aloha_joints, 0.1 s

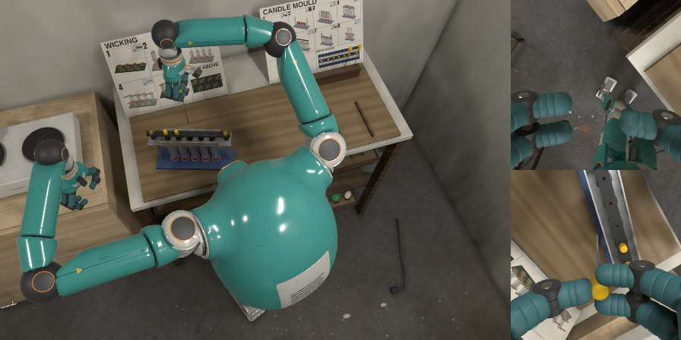R joints 138 38 -86 76 -53 97 118, 428 16 1214, 0 1 -100, -64 77 0, 0, tips 0 -10 129, 12 8 130, -12 6 130. L joints 113 111 -79 119 -65 101 -26, 325 399 1123, 0 0 -100, 49 -87 0, 32, tips 0 25 129, 12 -24 131, -12 -24 131. Torso joints 468. Base. Camera -369 249 2193, 40 -25 -88, -55 -84 -2
[1.968, 1.930, -1.373, 2.069, -1.130, 1.761, -0.461, 0.25, 0.000, 0.025, 0.129, 0.012, -0.024, 0.131, -0.012, -0.024, 0.131, 2.400, 0.664, -1.507, 1.324, -0.917, 1.689, 2.056, 0.00, 0.000, -0.010, 0.129, 0.012, 0.008, 0.130, -0.012, 0.006, 0.130, 0.468, 0.000, 0.000, 0.000]

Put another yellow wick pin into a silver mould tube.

[1.974, 1.931, -1.367, 2.068, -1.127, 1.766, -0.459, 0.25, 0.000, 0.026, 0.129, 0.012, -0.024, 0.131, -0.012, -0.025, 0.131, 2.434, 0.648, -1.499, 1.364, -0.888, 1.669, 2.118, 0.00, 0.000, -0.006, 0.127, 0.012, 0.004, 0.128, -0.012, 0.003, 0.128, 0.468, 0.000, 0.000, 0.000]
